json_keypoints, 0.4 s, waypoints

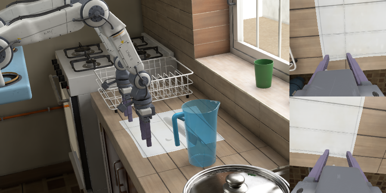R 740 -145 41, 0 0 -100, 2 -100 0, 51. L 734 98 41, 0 0 -100, 2 -100 0, 51. Camera 368 -1581 807, 24 90 -37, 95 -29 -9
{"right": {"points": [739.1, -144.7, 161.4, 739.0, -109.6, 41.3, 740.3, -180.6, 41.5]}, "left": {"points": [734.4, 97.0, 161.5, 735.0, 62.0, 41.3, 733.8, 133.0, 41.6]}}

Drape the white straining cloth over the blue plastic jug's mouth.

{"right": {"points": [738.8, -147.0, 131.7, 737.8, -110.8, 12.0, 739.0, -181.8, 11.5]}, "left": {"points": [733.5, 98.2, 130.5, 734.2, 62.1, 10.7, 732.9, 133.1, 10.4]}}
